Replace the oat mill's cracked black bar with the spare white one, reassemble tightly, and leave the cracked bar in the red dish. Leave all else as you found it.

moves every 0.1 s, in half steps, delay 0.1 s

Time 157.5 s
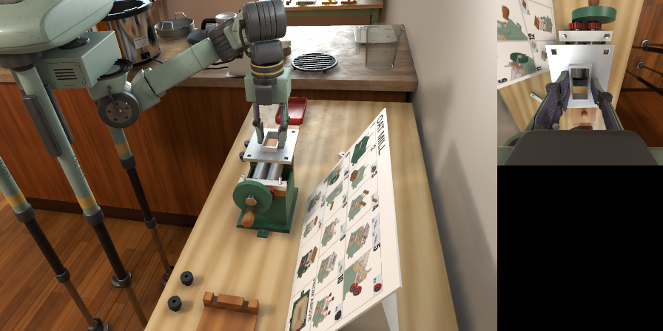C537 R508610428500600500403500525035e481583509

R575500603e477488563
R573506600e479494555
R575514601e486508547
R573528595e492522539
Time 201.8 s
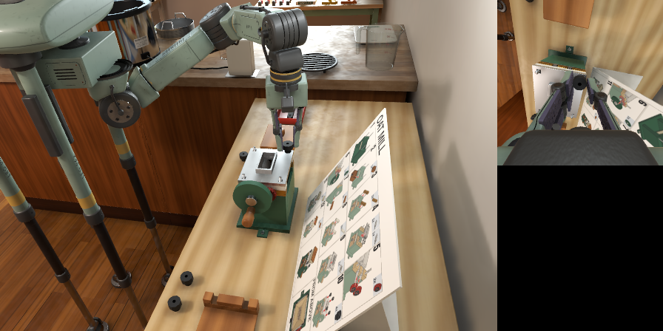C537 R514617429500600500600500494023e478575509

hold
hold
hold
R500500500500548500500
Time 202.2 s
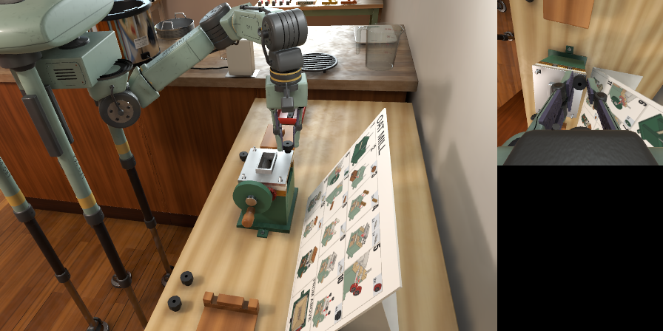C537 R514617429500600500600500494023e478575509

R500500500500596500500
R500500500500616500500e514532499
R500500500500618500500
R500500500500618500500e513528498
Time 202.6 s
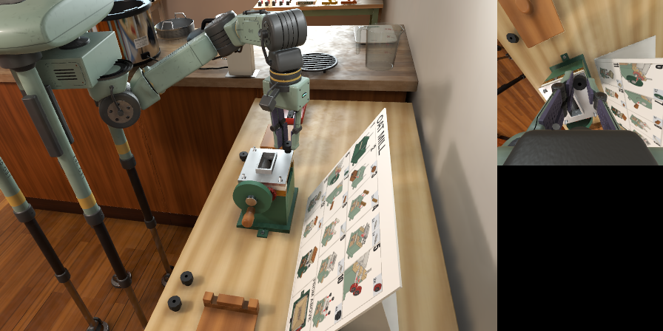C537 R514617429500600500575500434023e480580509

R499500502500618500500
R499500502500616500500e511526497
R499500502500618500500e500502500
R501500503500618500500e497494501
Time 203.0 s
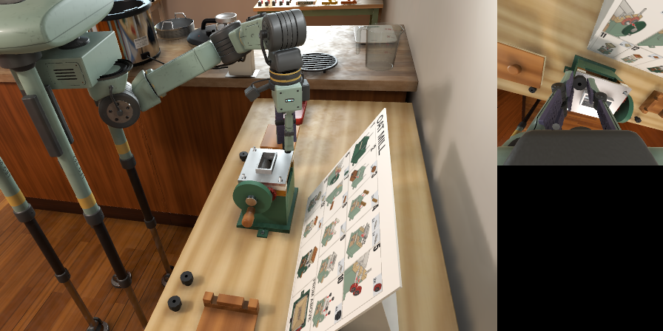C537 R514617428500600500497500400023e483586508

R501500503500616500500
R501500503500614500500e500496500
R501500503500618500500e498490499
R501500503500616500500e503506499
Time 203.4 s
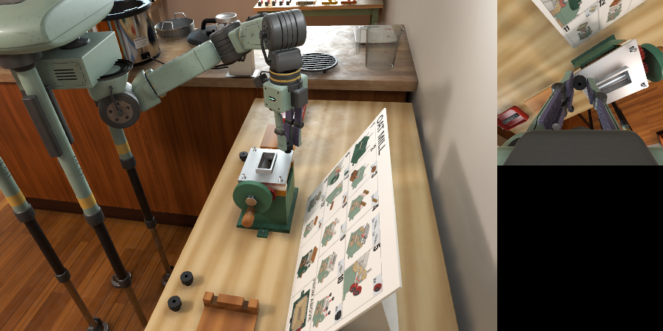C537 R513617428500600500415500447023e482585508

R504500502500616500500e500500500
R504500502500614500500e499494497
R504500502500618500500e497494501
R504500502500618500500e498494499
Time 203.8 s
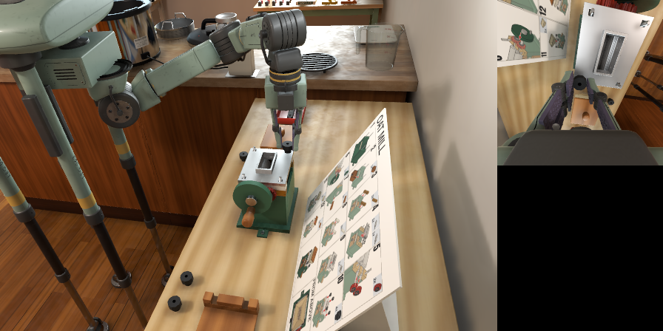C537 R513617429500600500402500520023e483586508

R504500502500616500500
R502500501500618500500e500498500
R503500499500616500500e496488500
R503500499500616500500
